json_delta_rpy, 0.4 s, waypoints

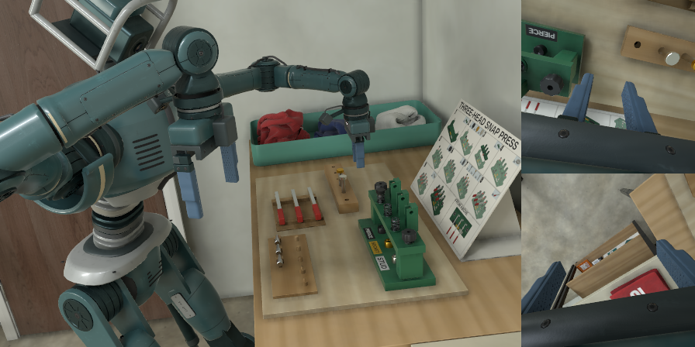R 383 -260 410, 0 0 -100, 0 100 0, 110. L 430 419 180, 1 0 -100, -41 91 0, 36. Base. Camera 763 -889 735, -40 83 -39, 92 38 -12

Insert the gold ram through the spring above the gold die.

{"right": {"position": {"x": 0.1, "y": 0.0, "z": 0.0}}, "left": {"position": {"x": -80.9, "y": 114.5, "z": -28.6}, "rotation": {"roll": 0.0, "pitch": 0.2, "yaw": 0.0}}, "base": {"forward": 0.0, "left": -0.1, "turn_left": 0.0}}
